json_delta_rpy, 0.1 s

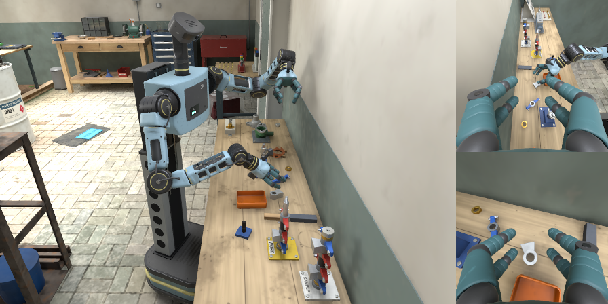R 514 -72 98, 59 49 -64, 64 -76 1, 48, tips 19 -32 131, 19 32 131, -19 33 131, -19 -32 131. L 488 119 381, 27 -74 -62, -94 -34 0, 43, tips 19 29 131, 19 -30 131, -19 -30 131, -19 30 131. Base. Camera 780 -1151 800, -36 81 -46, 91 40 -1

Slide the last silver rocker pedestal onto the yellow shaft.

{"left": {"grip": 0.39}}
